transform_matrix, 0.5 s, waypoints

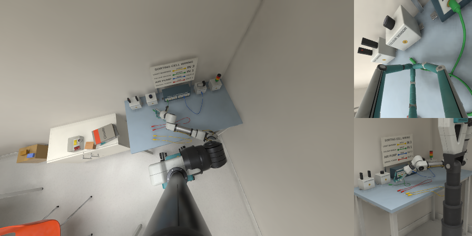R 580 53 44, 64 43 -64, -53 -35 -77, 0, tips 0 -7 196, 4 2 196, -5 2 196. Base. Camera 30 -22 1179, 35 -9 -93, -27 -96 0
matrix: 0.556 -0.533 0.638 0.580 -0.831 -0.353 0.429 0.053 -0.003 -0.769 -0.640 0.044; gripper: 0.000; thumb: 0.000 -0.007 0.196; index: 0.004 0.002 0.196; middle: -0.005 0.002 0.196
base: 0.000 0.000 0.000

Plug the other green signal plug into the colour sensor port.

matrix: 0.556 -0.534 0.637 0.603 -0.831 -0.353 0.430 0.069 -0.005 -0.769 -0.640 0.010; gripper: 0.015; thumb: 0.000 -0.014 0.199; index: 0.012 0.007 0.199; middle: -0.012 0.007 0.199
